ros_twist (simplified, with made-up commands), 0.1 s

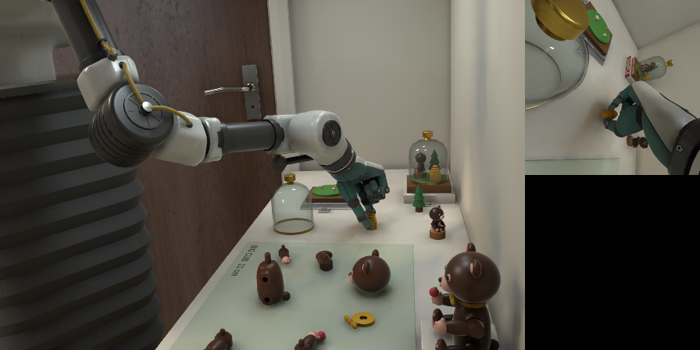R 421 -449 19, 12 -32 -94, 94 34 1, 7, tips 15 31 124, 16 62 126, 7 44 67, -10 40 59, -21 41 53. Base. Camera -344 -1028 371, 64 73 -25, 73 -67 -9

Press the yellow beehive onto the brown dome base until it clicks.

twist: {linear: {x: 0.025, y: 0.055, z: 0.052}, angular: {x: 0.00, y: 0.00, z: 0.00}}
gripper: {position: 0.000}
thumb: {thumb_x: 0.000, thumb_y: 0.000, thumb_z: 0.000}
index: {index_x: 0.000, index_y: 0.000, index_z: 0.000}
middle: {middle_x: 0.000, middle_y: 0.001, middle_z: -0.014}
ring: {ring_x: 0.000, ring_y: 0.010, ring_z: -0.003}
little: {little_x: -0.001, little_y: 0.003, little_z: -0.011}
cmd_vel: {linear: {x: 0.000, y: 0.000}, angular: {z: 0.00}}
